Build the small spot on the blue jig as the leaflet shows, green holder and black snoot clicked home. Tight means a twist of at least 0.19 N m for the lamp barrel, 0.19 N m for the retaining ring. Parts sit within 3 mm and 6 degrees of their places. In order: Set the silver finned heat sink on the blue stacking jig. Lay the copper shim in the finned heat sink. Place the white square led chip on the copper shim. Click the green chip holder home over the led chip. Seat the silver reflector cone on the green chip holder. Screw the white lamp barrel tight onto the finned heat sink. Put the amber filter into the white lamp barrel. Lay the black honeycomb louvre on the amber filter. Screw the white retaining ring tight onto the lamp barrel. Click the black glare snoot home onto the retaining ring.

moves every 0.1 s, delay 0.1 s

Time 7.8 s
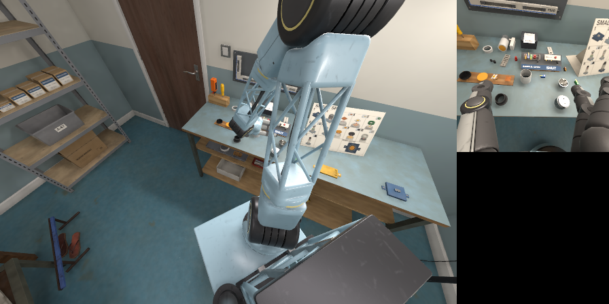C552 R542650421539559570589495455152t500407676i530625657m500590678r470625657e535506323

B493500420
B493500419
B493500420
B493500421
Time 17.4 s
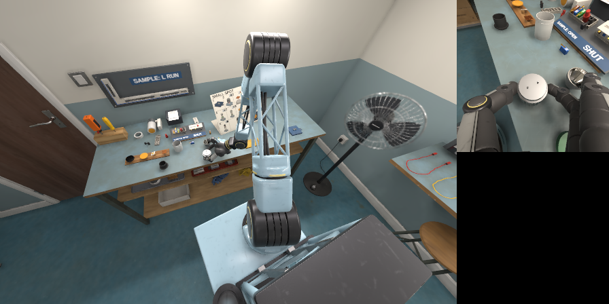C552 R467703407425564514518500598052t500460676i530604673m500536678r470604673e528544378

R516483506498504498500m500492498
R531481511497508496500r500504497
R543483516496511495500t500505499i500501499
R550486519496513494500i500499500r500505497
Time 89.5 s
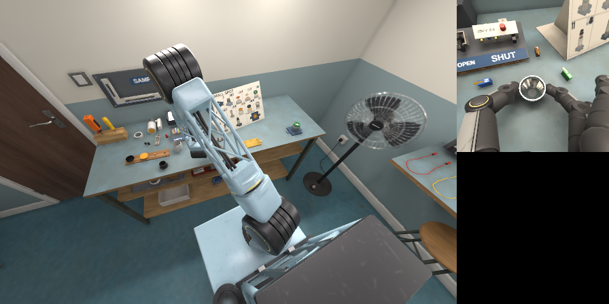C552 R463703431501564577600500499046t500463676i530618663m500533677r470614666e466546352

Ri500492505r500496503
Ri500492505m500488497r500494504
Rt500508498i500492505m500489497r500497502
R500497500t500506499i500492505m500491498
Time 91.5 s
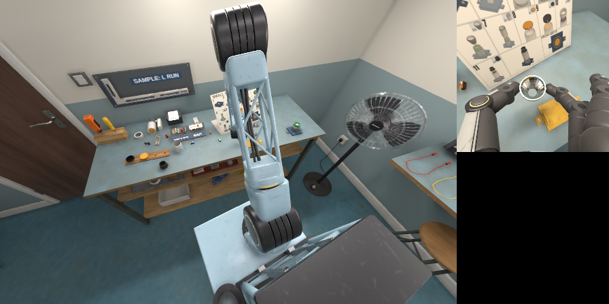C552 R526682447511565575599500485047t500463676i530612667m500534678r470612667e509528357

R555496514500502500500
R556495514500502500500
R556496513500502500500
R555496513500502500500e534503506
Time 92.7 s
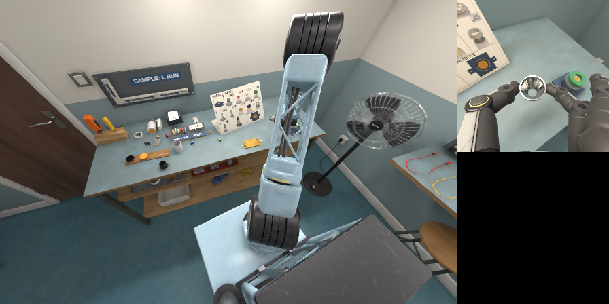C552 R597679464519565574597500475047t500463676i530612667m500534678r470612667e554532364

R555500513501503499500
R553504513501504500500
R551506513501505500500
R540507509501505500500
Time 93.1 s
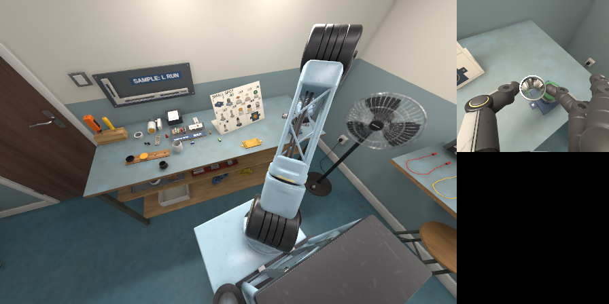C552 R620679470522565573596500471047t500463676i530612667m500534678r470612666e569538366

R524507506501504499500
R511503502
R503501501
R500499500500501500500
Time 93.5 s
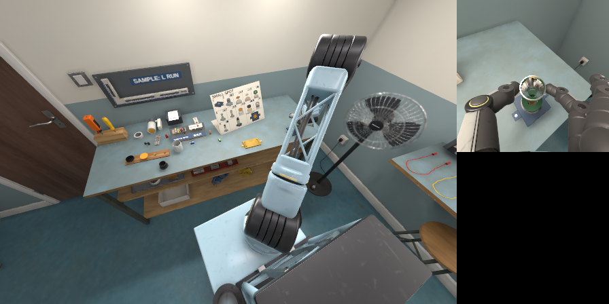C552 R633682473526564572594500466047t500463676i530612667m500534678r470612666e575543368

hold
hold
hold
hold
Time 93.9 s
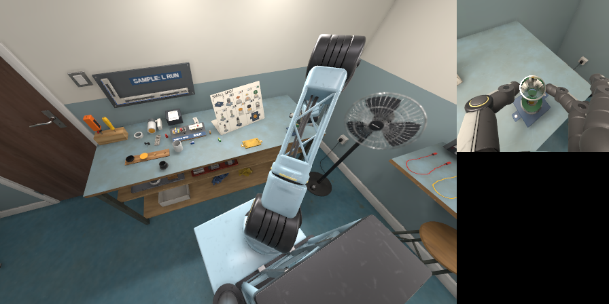C552 R633682473527564572594500465047t500463676i530612667m500534678r470612666e574543368

hold
R497502493t500506499i500499501m500491498r500499501
R495504488t500507499i500493504m500490498r500494504
R496504490i500492505r500492505
R498504495i500492505r500492505
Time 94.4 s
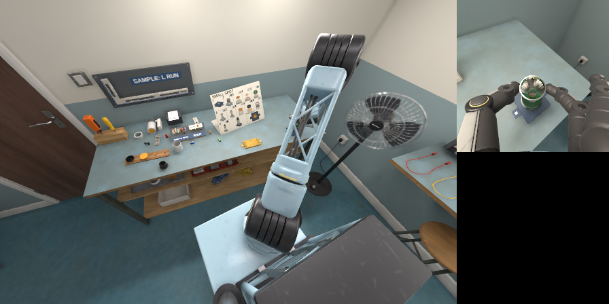C552 R632683471527564572594500465046t500464676i530610668m500533678r470610668e573543368

R499504498i500492505r500492505
R500503500i500493504r500491504
R500502500
R500502501r500495502
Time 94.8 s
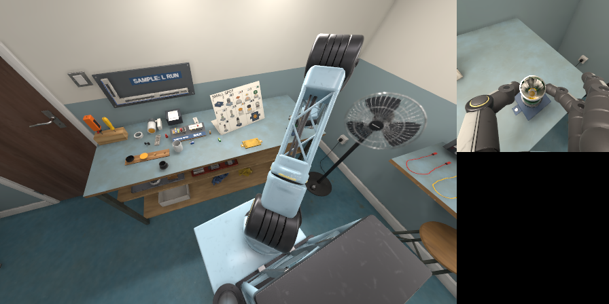C552 R631684469527564572594500465046t500464676i530600674m500533678r470600674e573543369

Re498502502
R500501500
R500502500i500498500
R500503500
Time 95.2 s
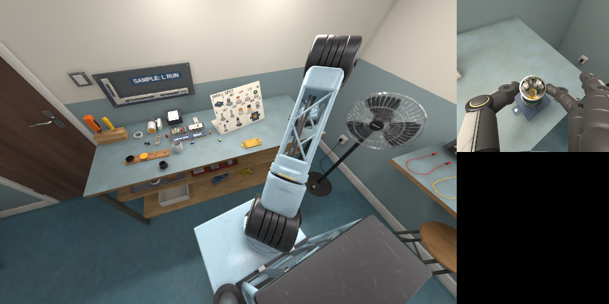C552 R631685469527564572594500465046t500464676i530598675m500533678r470595676e573543369

R499503500i500498501
R499504500
hold
hold
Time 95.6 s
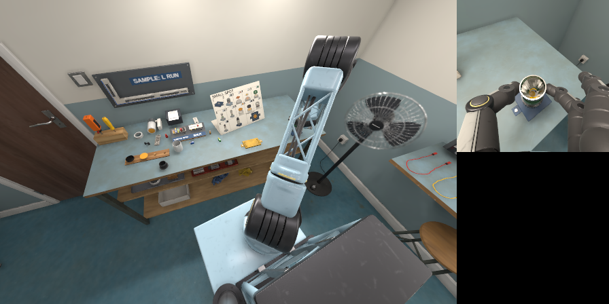C552 R631686470527564572594500465044t500464676i530596676m500532678r470595676e573544370

Rt500507498i500499500m500491498
hold
Rt500506499i500501499m500493499r500501500
Rt500505499i500503498r500503499
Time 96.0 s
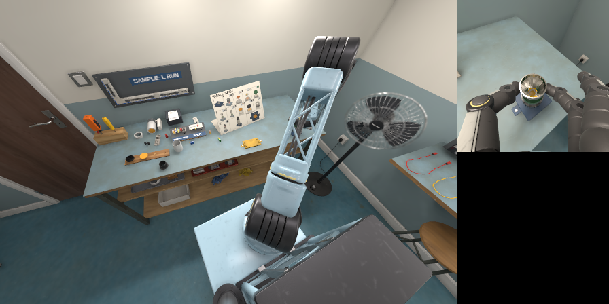C552 R631686470527564572594500465041t500466676i530594676m500531678r470595676e573544370

Ri500504498r500503499
Rt500504499i500505498m500493498r500504498
Rt500503500i500507497m500495499r500506497
R500499500t500502499i500508496m500496499r500509495
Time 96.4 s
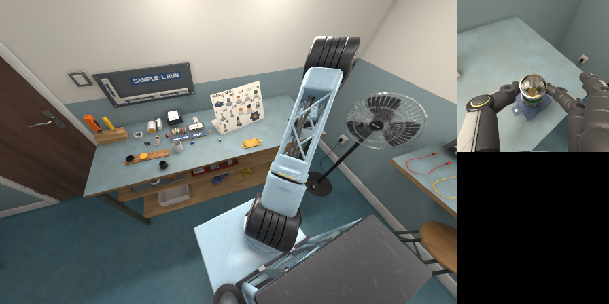C552 R631686470527564572594500465042t500466676i530599674m500531678r470598675e573544370

R500498500i500509495m500497499r500510494
R500497499t500502499i500509495r500509494
Rt500504500i500506496m500494499
Rt500506499i500499500m500491498r500499501
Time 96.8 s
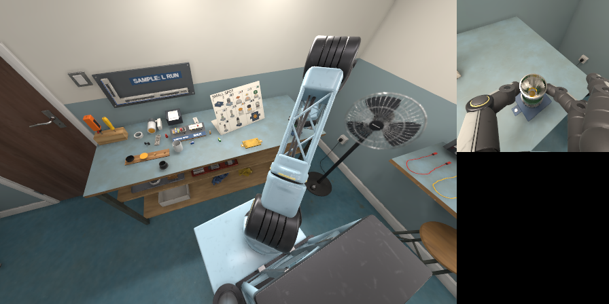C552 R631686469527564572594500465043t500466675i530609669m500532678r470609669e573544370

Ri500496502m500490498r500494504
Ri500492505m500491498r500492505
R500499500t500505499i500492505m500493499r500492505
Rt500504499i500495503m500495499r500497502
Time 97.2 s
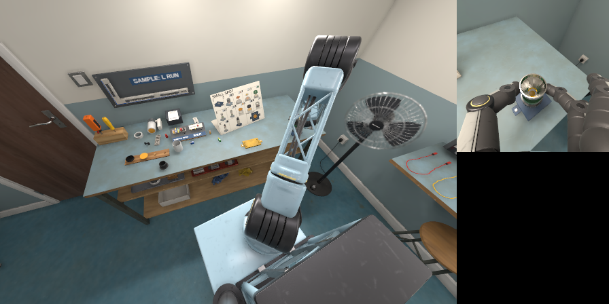C552 R631685469527564572594500465041t500466676i530607670m500531678r470606671e573544370

Rt500503499i500501499m500496499r500502499
Ri500506496m500497499r500506496
Rt500502500i500509495r500508495
Rt500503500i500507496m500494499r500507496
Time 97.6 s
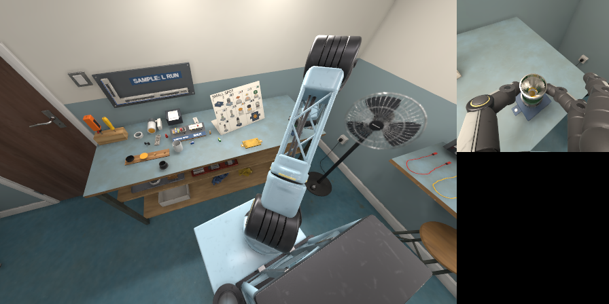C552 R631685469527564572594500465042t500466676i530605671m500532678r470605671e573544370

Rt500505499i500501500m500491498r500501499
Rt500506499i500496503m500491498r500495503
R499501500503499499500t500505499i500495503m500493499r500494504
R499502499505499498500t500504499i500499501m500495499r500496503
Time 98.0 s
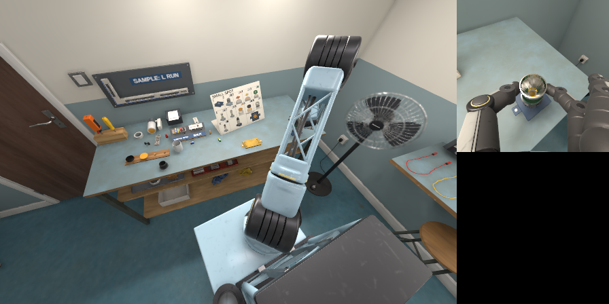C552 R631685469527564572594500465041t500466676i530610669m500531678r470608669e573544370

R499502499506500498500t500503499i500502499m500496499r500500499
R499501499506501498500t500502499i500504497m500497499r500504497
Ri500507495r500507496
Ri500507495r500507495
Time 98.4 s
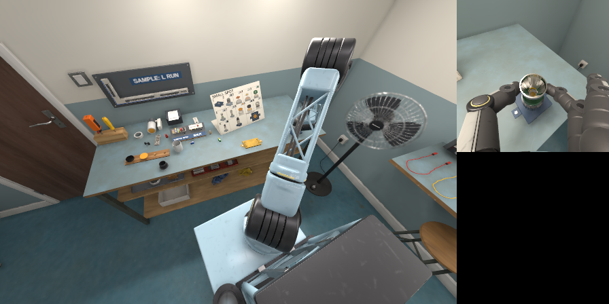C552 R631686469529558577594500465042t500466676i530609669m500532678r470606670e572546372

R500500500t500504499i500503497m500493498r500504498
Rt500506499m500490498r500496502
Ri500496503r500492505
Ri500492505
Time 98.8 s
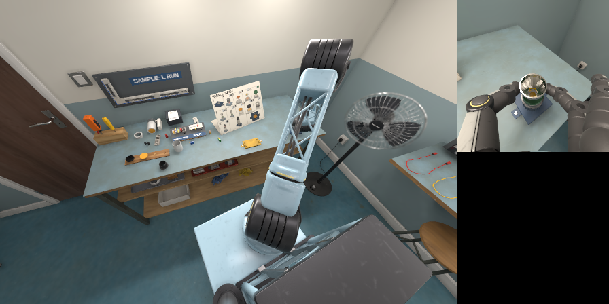C552 R631686469529557577594500465041t500466675i530614666m500531678r470612667e571546373

Rm500492498r500492505
Rt500504499i500494504m500494498
Rt500503499i500495502m500495499r500498501
Ri500499500m500496499r500504498
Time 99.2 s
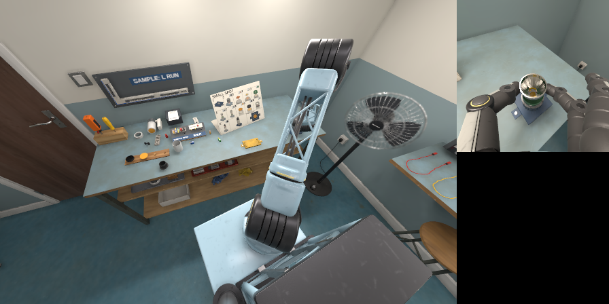C552 R631686469529557577594500465041t500466676i530606671m500531678r470602673e571546373

Rt500505499i500501499m500493498r500505497
R501500499t500506499i500499500m500491498r500500499
Ri500495503r500498501
Ri500493504r500494503
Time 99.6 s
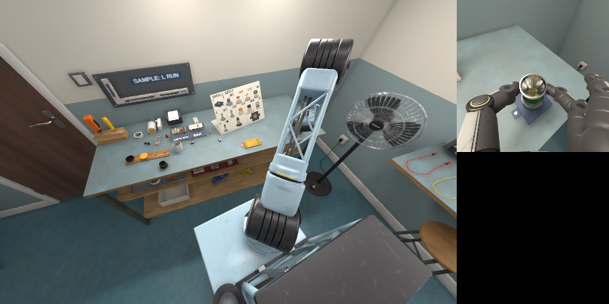C552 R631686469529557577594500465041t500466675i530604671m500531678r470604672e571546372

R500500500i500494503r500494503
R500501500t500505499m500492498
Ri500499500r500498501
R500501500i500502499m500493499r500501500
